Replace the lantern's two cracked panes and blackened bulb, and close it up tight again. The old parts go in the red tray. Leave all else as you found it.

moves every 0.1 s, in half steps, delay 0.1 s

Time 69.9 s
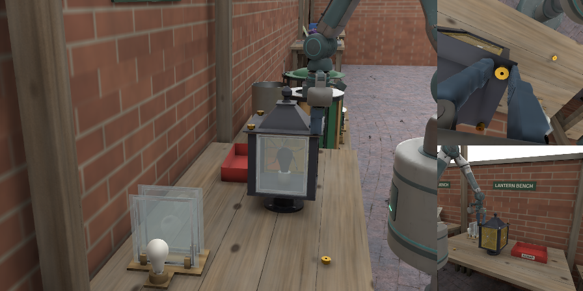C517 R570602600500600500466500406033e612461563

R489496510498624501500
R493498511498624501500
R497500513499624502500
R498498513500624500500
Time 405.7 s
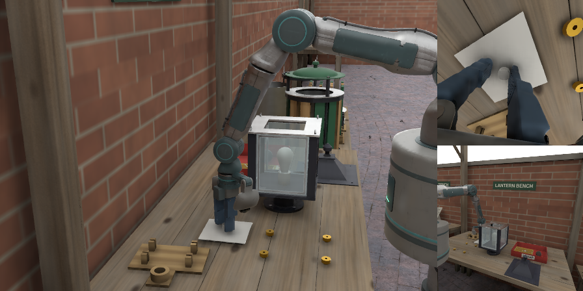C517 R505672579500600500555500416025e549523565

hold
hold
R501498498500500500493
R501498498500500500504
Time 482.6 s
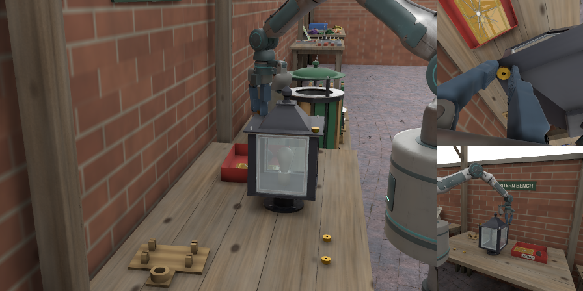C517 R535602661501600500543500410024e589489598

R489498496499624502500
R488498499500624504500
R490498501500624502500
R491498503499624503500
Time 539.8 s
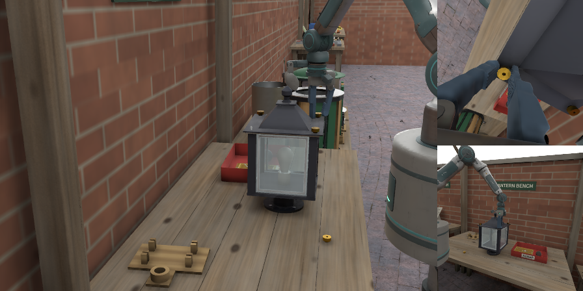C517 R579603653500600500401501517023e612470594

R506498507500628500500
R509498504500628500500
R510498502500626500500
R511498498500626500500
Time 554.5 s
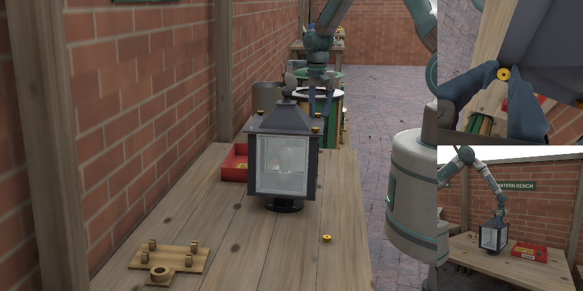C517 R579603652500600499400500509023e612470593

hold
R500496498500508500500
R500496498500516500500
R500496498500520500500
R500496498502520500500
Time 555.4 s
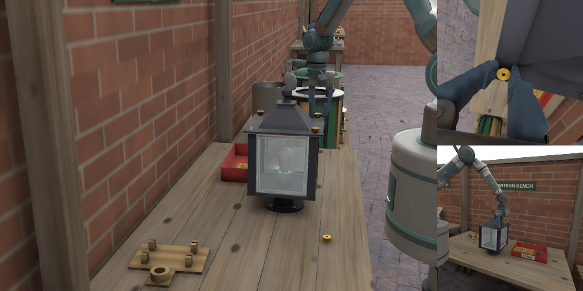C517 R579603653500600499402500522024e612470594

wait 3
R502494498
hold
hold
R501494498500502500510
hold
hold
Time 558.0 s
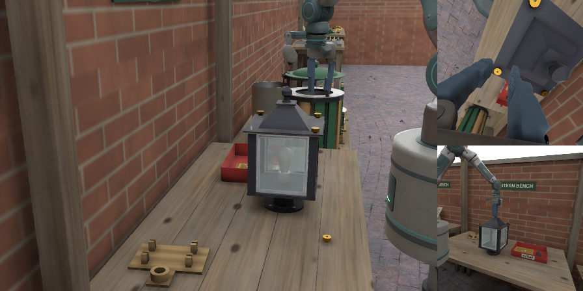C517 R573579634500600501400500493034e617456572

R463516378498450500500
R466518376498448500500
R472524376498448500500
R477528374500450500500
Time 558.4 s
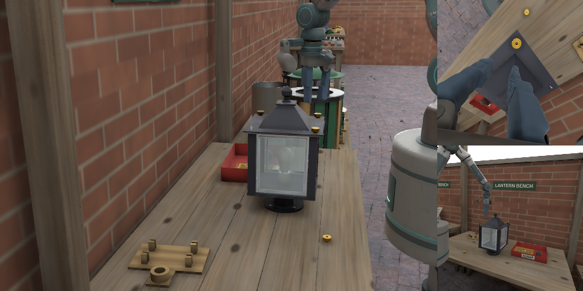C517 R566583610501600501409501459034e616453561

R485538377499450502500
R491548381499448502500
R501564387497448501500
R511576398497448500500
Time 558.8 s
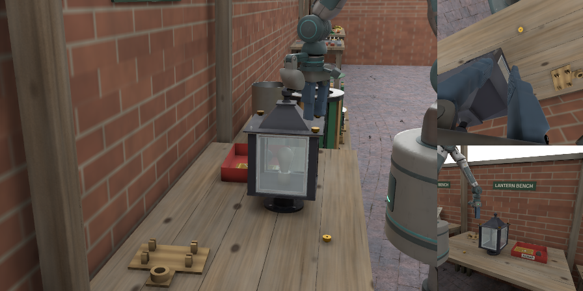C517 R564593586500600501429501429034e612452554

R519590412497448500500
R526600426498448501500
R531610439500448500500
R533614453500448500500
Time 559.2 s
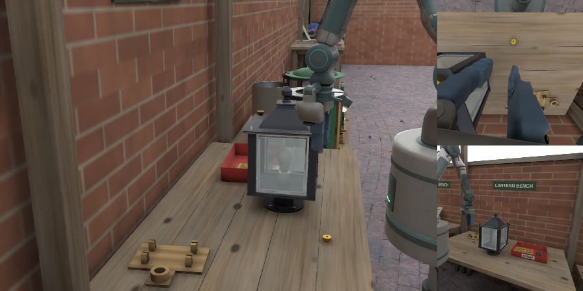C517 R569613571501600501460501409034e598458557

R532618464498448501500
R529620473499448503500
R526622481500450502500
R524620486502454500500
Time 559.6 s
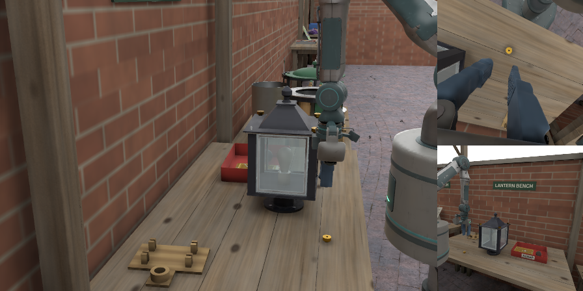C517 R574634565500600500490500400034e581472563

R517614489500464500500
R512602492500476500500
R506578496
R502550498500496502500
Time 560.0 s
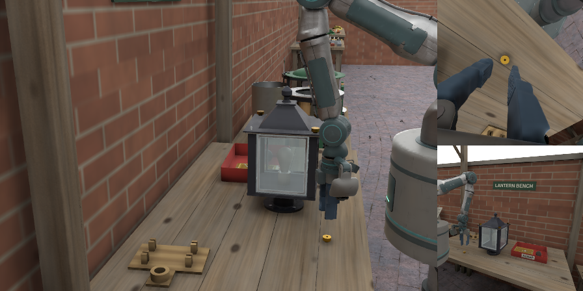C517 R577657563501600500513500401034e562497571

R502522500
R502506500
hold
hold
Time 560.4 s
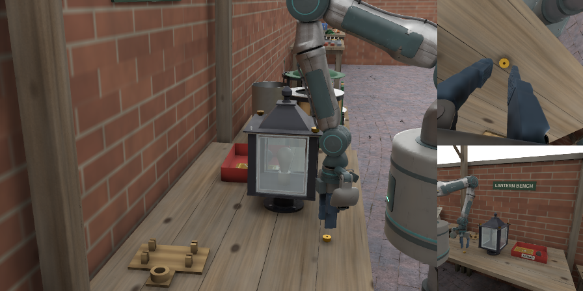C517 R577662563500600500514500401034e559505573

hold
hold
hold
R502500500
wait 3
R502516498502494500500
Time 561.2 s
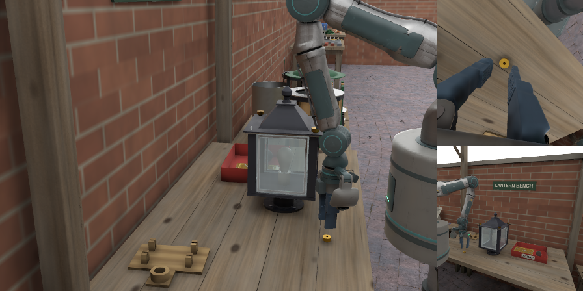C517 R577662564500600500514500401034e559505573

R502536498502486500500
R504552499500486498500
R502554500500488500500
R502544502
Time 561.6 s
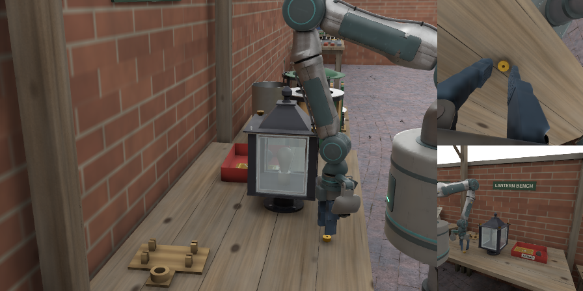C517 R577668564500600500521500402034e556512574

R501528504
R501512504
R501502502
hold
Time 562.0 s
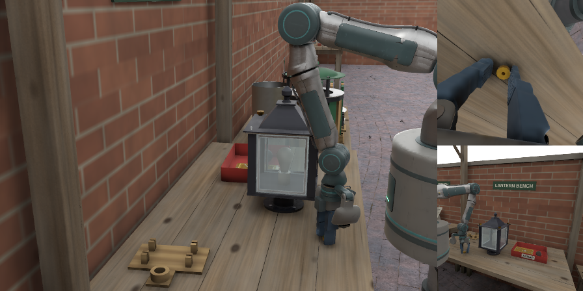C517 R577675564500600500523500403034e554519576

R500500500500500500486
hold
hold
hold
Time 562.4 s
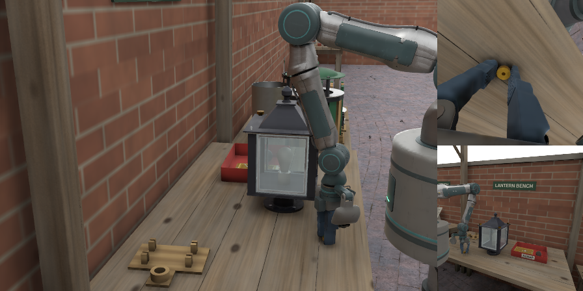C517 R577675564500600500523500403024e554519576

hold
R500500500500500500496
hold
hold
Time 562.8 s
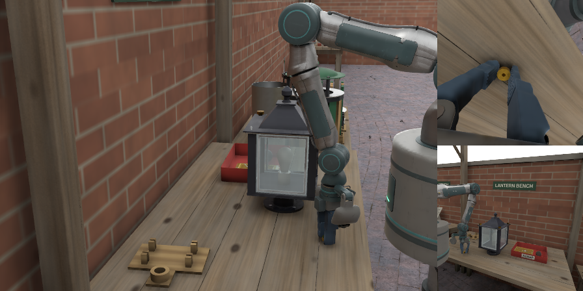C517 R577675564500600500523500403023e554519576

R500484500
R498466500
R488442499500496500500
R475424500500492500500
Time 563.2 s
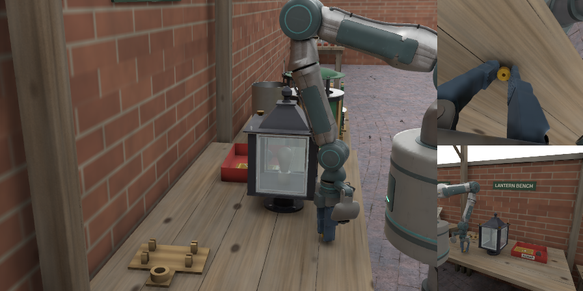C517 R576669565500600500524500403023e556513575

R460406505500482500500
R450396510500470500500
R445392517500460500500
R445390522500454500500
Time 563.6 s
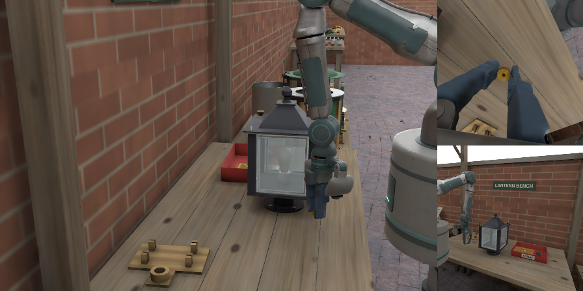C517 R567650567500600500542500409023e565490568

R447392529500450500500
R448392535500446500500
R450394541500442500500
R450394544500438500500
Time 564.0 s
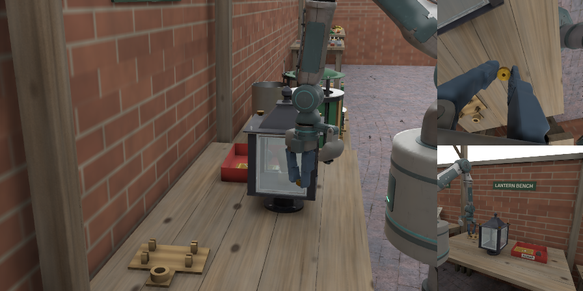C517 R557631572500600500569500427023e577476564

R454398550503434500500
R454400555503430500500
R454404560500426500500
R455406566500422500500
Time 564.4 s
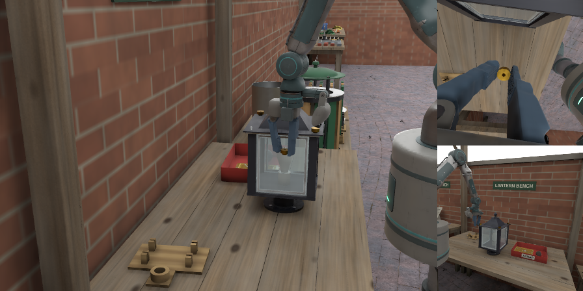C517 R547610583500600500594500467023e590464561

R456410571500418500500
R454416577502414500500
R452426582502412500500
R450436587502414500500
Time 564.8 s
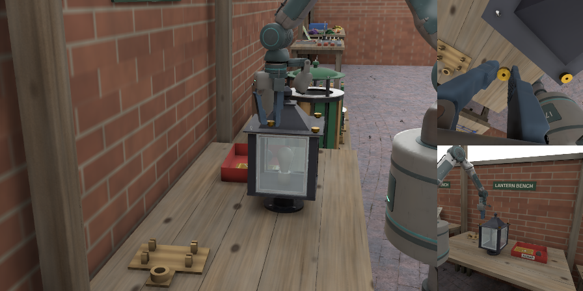C517 R536591600500600499595500531023e596462564

R451456585502432501500
R454478578502452501500
R466502556502474501500
R479514532502488501500
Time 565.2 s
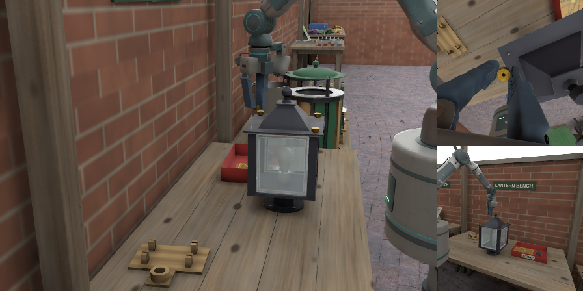C517 R527586615501600499577500564023e591467571

R492512509
hold
R503498497
hold
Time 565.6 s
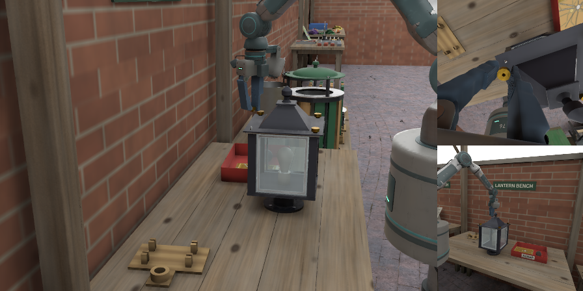C517 R526588617500600500576500565023e590469572

hold
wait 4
R501496496
hold
hold
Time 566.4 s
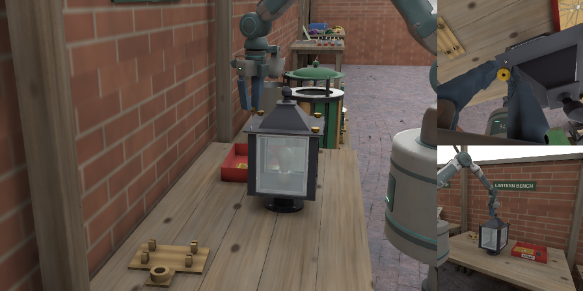C517 R526588617500600500576500565023e590469572

hold
R501514498
R500530500
R499544502
R499544502
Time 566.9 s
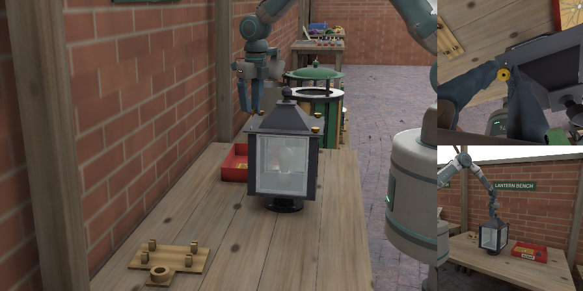C517 R525592617500600500576500565023e588471574

R500536500
R503524497
R503514497
R503512497
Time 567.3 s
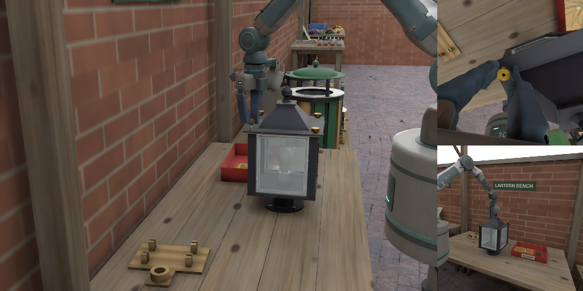C517 R525599618500600500576500565023e586473575

R501510498
R500508497
R500504497
hold
